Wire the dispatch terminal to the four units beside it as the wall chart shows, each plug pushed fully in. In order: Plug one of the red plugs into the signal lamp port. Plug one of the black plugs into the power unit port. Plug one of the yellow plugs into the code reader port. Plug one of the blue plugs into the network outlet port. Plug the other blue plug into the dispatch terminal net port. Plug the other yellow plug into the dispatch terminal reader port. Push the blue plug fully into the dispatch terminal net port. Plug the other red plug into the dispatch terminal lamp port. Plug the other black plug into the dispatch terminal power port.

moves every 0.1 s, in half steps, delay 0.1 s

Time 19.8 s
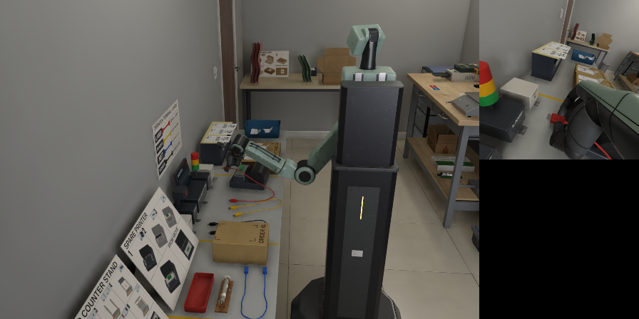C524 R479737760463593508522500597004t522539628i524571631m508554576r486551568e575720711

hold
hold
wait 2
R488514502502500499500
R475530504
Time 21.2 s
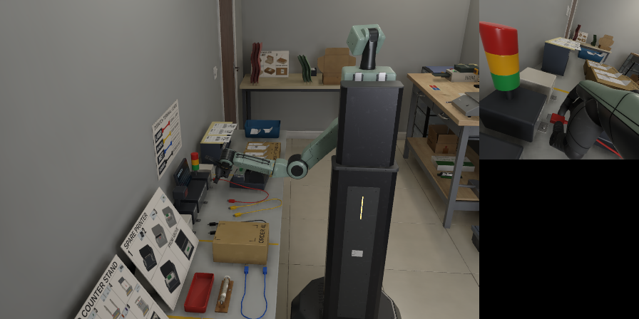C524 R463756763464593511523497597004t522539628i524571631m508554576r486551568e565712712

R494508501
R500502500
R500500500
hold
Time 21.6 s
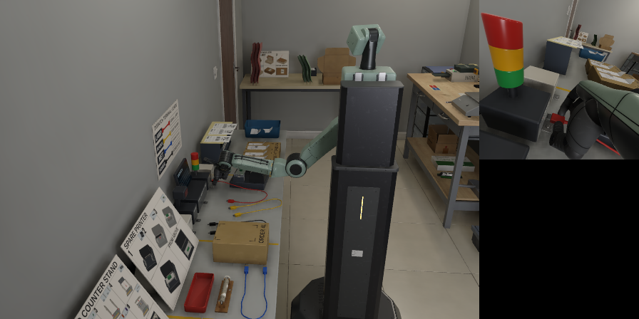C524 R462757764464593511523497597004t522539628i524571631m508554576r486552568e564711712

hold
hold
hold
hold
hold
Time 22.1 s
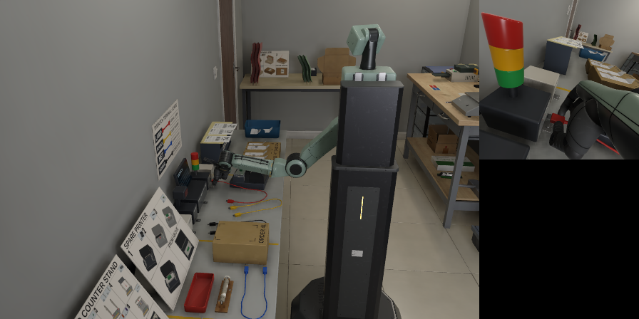C524 R462757764464593511523497597004t522539628i524571631m508554576r486552568e564711712

R501498502
hold
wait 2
R499500498501498502500
hold
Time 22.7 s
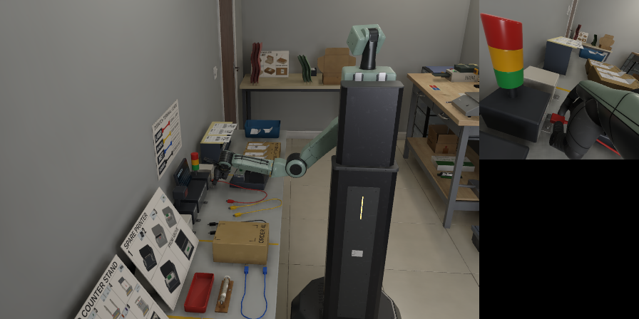C524 R462757764463592511522497597004t522539628i524571631m508554576r486552568e565711712

R497500499
R496500500500498500500
R496500500
R494500501
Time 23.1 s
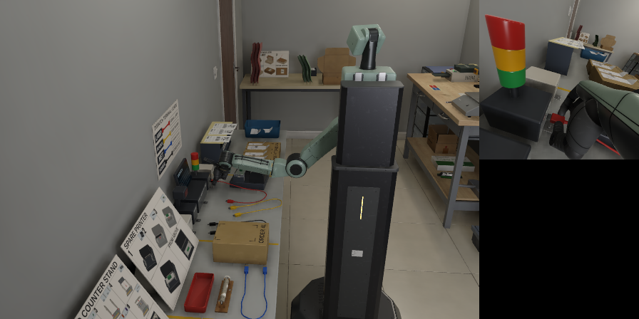C524 R461757764463592511521497598004t522539628i524571631m508554576r486552568e565711712

R494498501
R494498501
R493500499
R491500500
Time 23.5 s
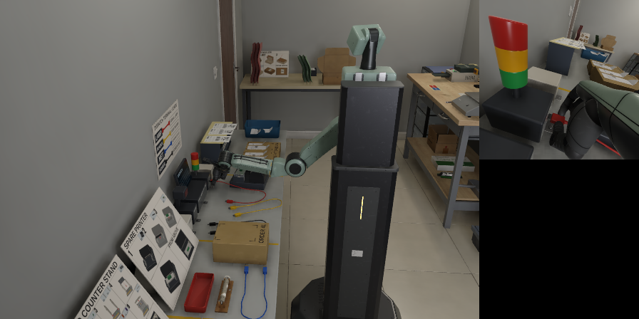C524 R460757764463592511521497598004t522539628i524571631m508554576r486552568e563710712

hold
hold
Rt504519491i505479486
hold
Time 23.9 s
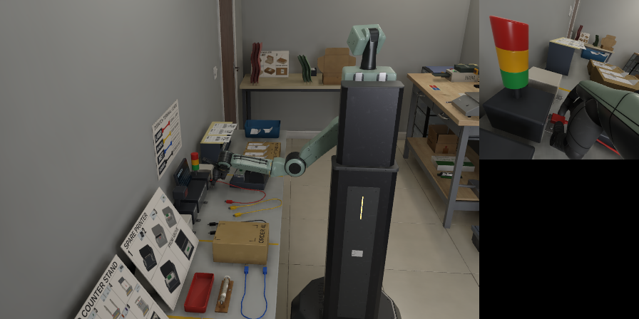C524 R460757764463592511521497598004t522539628i524571631m508554576r486552568e563710712

hold
hold
R489498501
R487496500
R486498499
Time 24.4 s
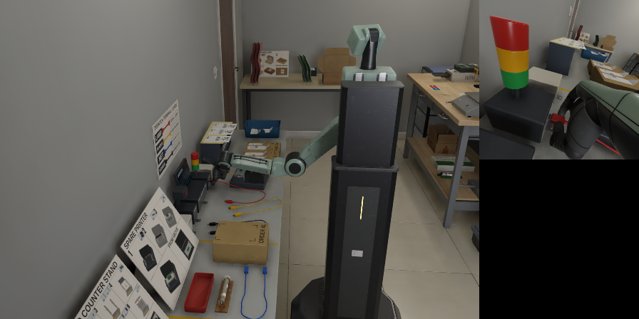C524 R460757764463592511521497598004t521539628i524571631m508554576r486552568e563709712

R486502499
R484498500
R487494500
R487496500
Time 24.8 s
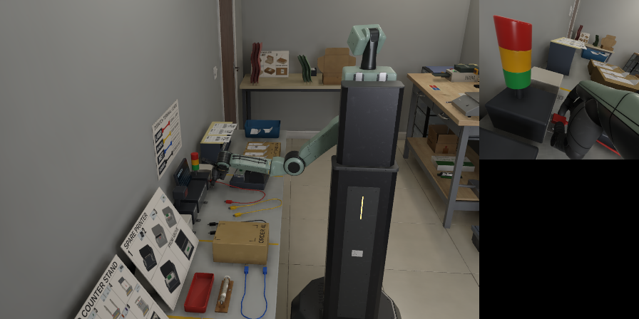C524 R459757764463592511521497598004t520540628i524571631m508554576r486552568e562708712

R487500500
R487500500
R487496500
R484498500
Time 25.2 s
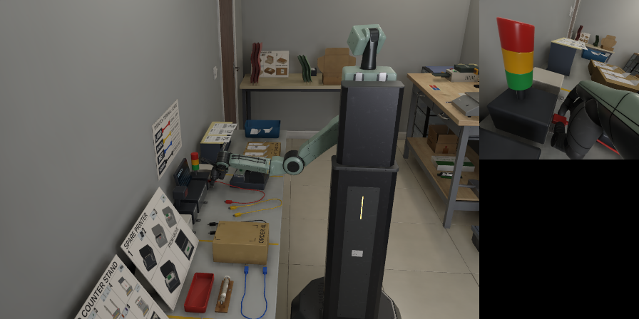C524 R458757764463592511521496598004t520539628i524571631m508554576r486552568e561708712

R484500500
hold
hold
R494500501t508519491
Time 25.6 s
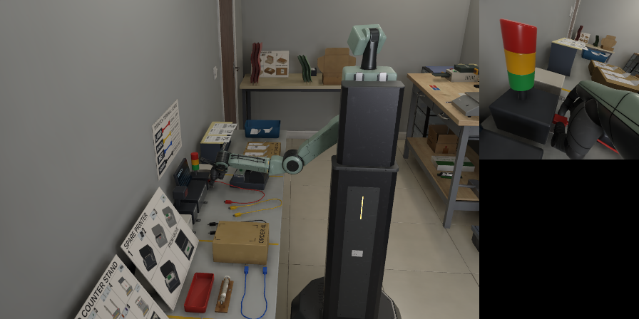C524 R457757764463592511521496598004t519539628i524571631m508554576r486552568e560707713

R498500501
R503502501
hold
R503502501
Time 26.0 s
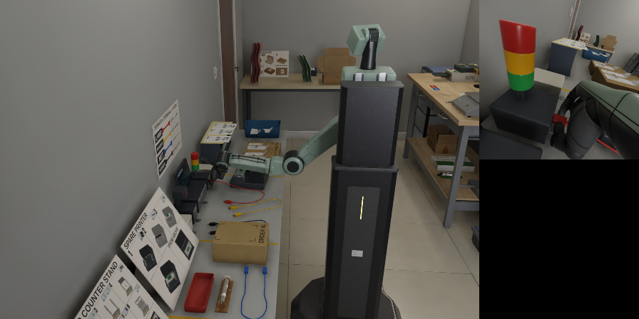C524 R458757764463592511521497598004t522539628i524571631m508554576r486552568e561708712

R501500502
hold
hold
Rt502510496i502489494
Rt500501500i500499500
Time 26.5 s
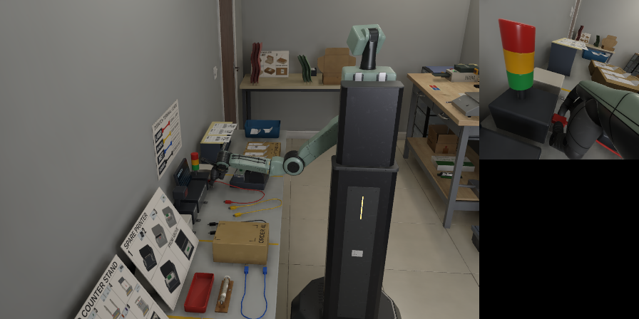C524 R458757764463592511520497598004t522539629i524570631m508554576r486552568e562708712

Rt500499500i500501500
hold
Rt501499500i500501500
Ri500501500
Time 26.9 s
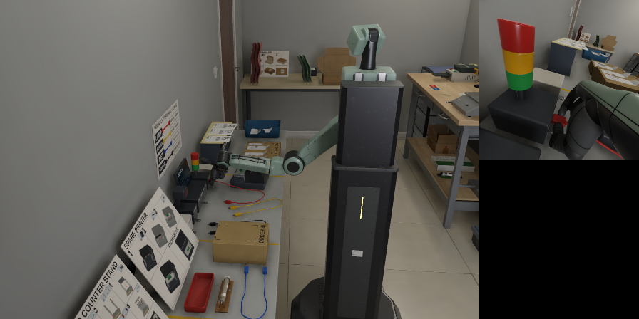C524 R458757764463592511521497598006t522537629i524572631m508554576r486552568e561708713

R504500500t501499500
R510500497
R510500497
R506500499
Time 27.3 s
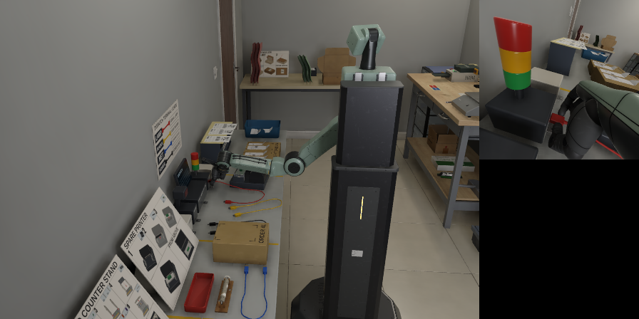C524 R459757764463592511521497598008t523536629i524573631m508554576r486552568e563710712

hold
hold
hold
R498500501t499504500i500496500m500499514r500497512
Rt499505500i500494500
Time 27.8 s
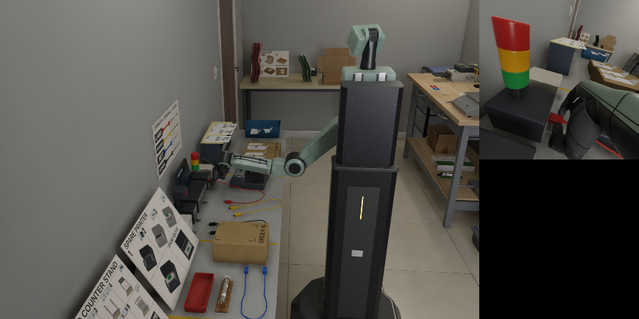C524 R460757764463592511521497598008t523536629i524573631m508554576r486551568e563710712

R497500499t499500500i500497500
Rt501507496i501493495m500501502r500500502
Rt502515492i503486490m500500496r500500497
Rt503522489i504481487
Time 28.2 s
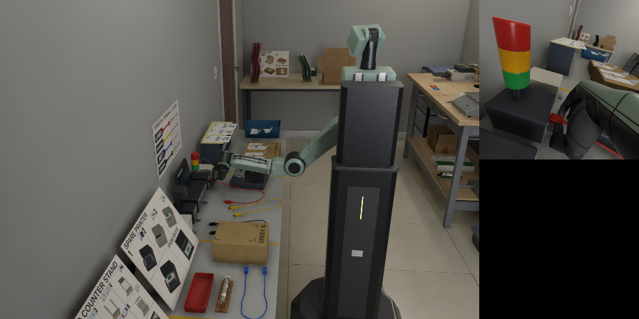C524 R459757764463592511521497598004t522538628i524570631m508553589r486548579e563709712

R500498500m500500496r500500496
Rt503522489i504480487m500500496r500500497
Rm500500496r500500497
Ri503479487m500500496r500501497
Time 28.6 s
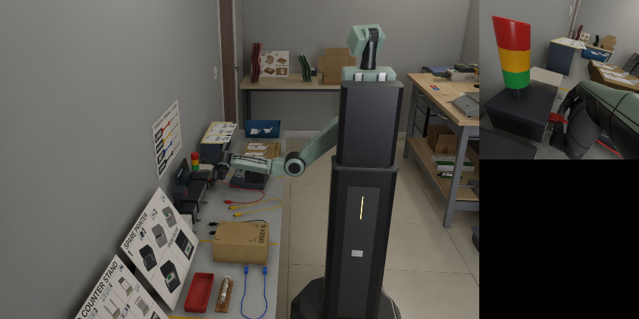C524 R459757764463592511521497598003t522539628i525570631m508553583r486549574e563709712

hold
Rm500500496r500501497
hold
Rm500501497r500501497
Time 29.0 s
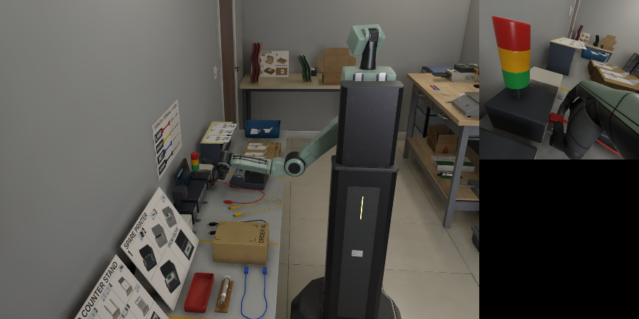C524 R459757764463592511521497598003t522539628i525570631m508553578r486550571e563709712

hold
R496498500
R493498499m500501499r500501498
R490496499
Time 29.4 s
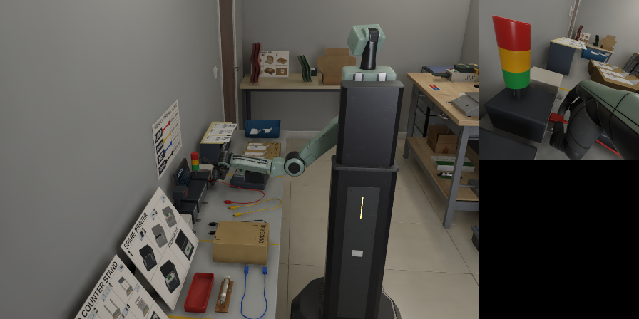C524 R459757764463592511521497598004t522539628i525571631m508554576r486551569e563709712

R488494500
R488498500
hold
R488498500
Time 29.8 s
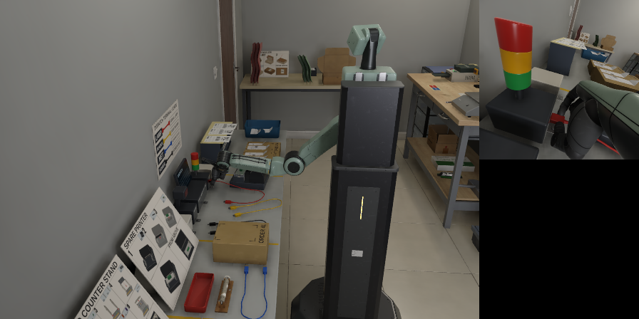C524 R459757764463592511521497598004t520540628i525571631m508554576r486551567e562708712

R488496500
R488498500t506521489
R487500500
hold
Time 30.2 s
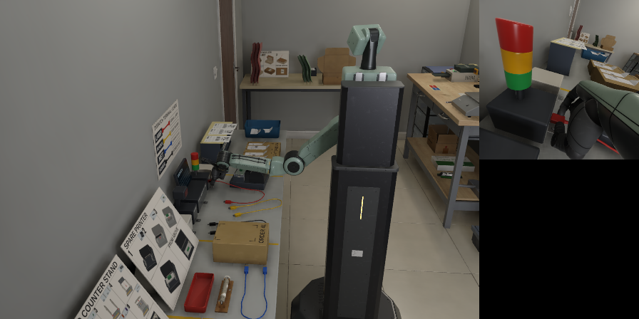C524 R458757764463592511521496598004t520540628i525571631m508554576r486551567e561708712

R486496499
R484498500
R482498501
Rt505521490
